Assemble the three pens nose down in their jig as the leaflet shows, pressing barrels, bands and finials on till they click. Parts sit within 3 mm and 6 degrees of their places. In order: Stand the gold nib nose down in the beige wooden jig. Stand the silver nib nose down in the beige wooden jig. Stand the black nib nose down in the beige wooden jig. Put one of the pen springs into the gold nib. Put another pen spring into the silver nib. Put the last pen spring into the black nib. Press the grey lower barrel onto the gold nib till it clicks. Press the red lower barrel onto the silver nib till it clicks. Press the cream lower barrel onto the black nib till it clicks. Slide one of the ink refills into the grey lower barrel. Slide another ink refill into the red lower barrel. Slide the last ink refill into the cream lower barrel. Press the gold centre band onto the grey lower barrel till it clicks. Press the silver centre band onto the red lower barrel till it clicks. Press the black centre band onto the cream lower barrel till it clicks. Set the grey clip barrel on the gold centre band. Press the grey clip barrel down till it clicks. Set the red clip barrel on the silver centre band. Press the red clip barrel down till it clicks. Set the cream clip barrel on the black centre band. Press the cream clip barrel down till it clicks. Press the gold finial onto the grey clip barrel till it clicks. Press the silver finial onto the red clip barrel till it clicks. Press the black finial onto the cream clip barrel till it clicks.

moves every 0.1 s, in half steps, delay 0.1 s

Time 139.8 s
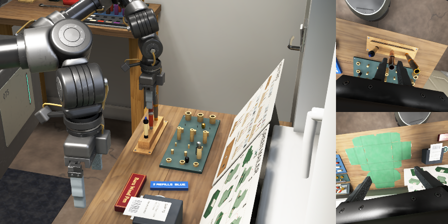C530 R462666456500600500514500599110e399601457 L486724645500600500526500597025e457638696

L500466500
L500478500
L500490500
hold
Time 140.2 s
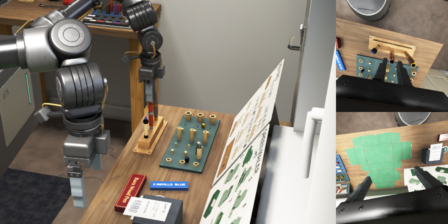C530 R462666456500600500514500599110e399601457 L486720645500600500526500597025e456635696

hold
L499500501500500500475
hold
hold
L500500500
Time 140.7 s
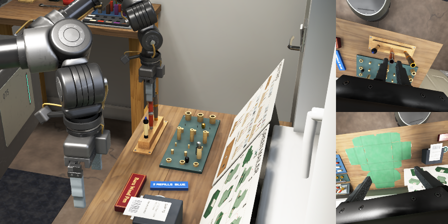C530 R462666456500600500514500599110e399601457 L486720645500600500526500597007e455635696

hold
hold
hold
L500506500
L500512500
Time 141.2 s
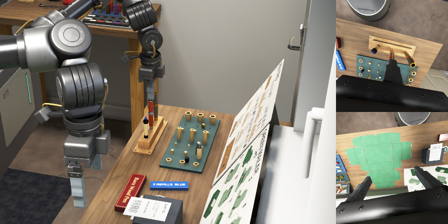C530 R462666456500600500514500599110e399601457 L486721645500600500526500597000e456635696

L500518500
L501518501e503502497
L500522503e504506499
L501526504
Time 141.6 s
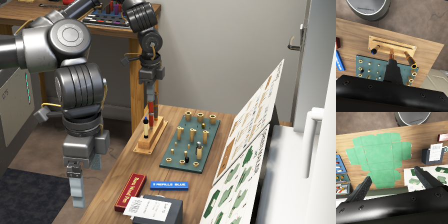C530 R461666456500600500514500599110e399601457 L486722645501600500526500597000e456635696

hold
L501522504
hold
hold
L500508503
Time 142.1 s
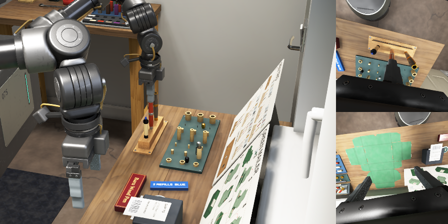C530 R461666456500600500514500599110e399601457 L486723645501600500526500597000e456636696

L501496501500500500510
L510484493500502500508
L521474482500502500512
L543474461500502500500
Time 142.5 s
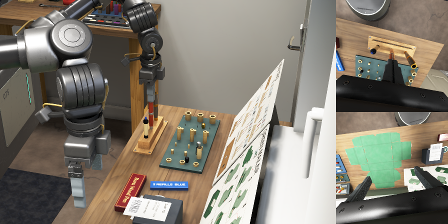C530 R462666456500600500514500599110e399601457 L487721644500600500527500596006e457634694

L563482444500502500508
L578492431e549486415
L584498428500502500504e549490407
L585502430e549498404
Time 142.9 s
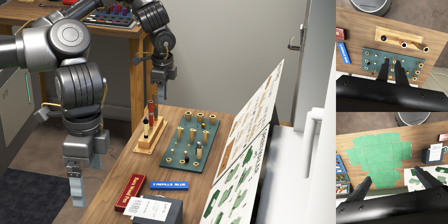C530 R462666456500600500514500599110e399601457 L500718633500600500528500596020e466632678

L581506431500502500504e546508404
L577518433e543518407
L571534438500502497503e540530413
L561552451500502497500e534538427
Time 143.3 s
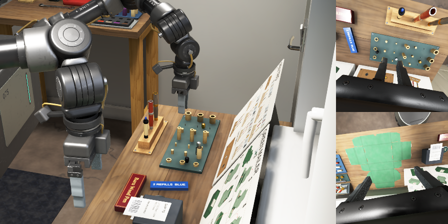C530 R462666456500600500514500599110e399601457 L518721617499600500529500596027e474635659

L551564461
L534572475
L521576482
L510566493
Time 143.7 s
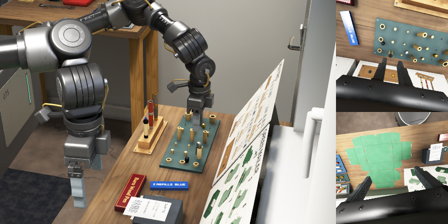C530 R462666456500600500514500599110e399601457 L525733611500600500530500596027e480645649

L503548497
L501524501
L500508500
hold
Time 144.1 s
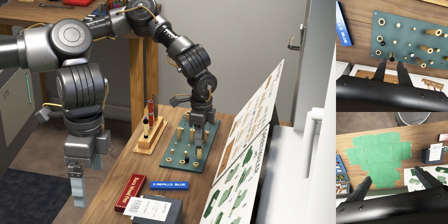C530 R462666456500600500514500599110e399601457 L526741611500600500529500596027e481649648

hold
hold
L500512500500498500500
L500526500500494500500
L500538500e508536503
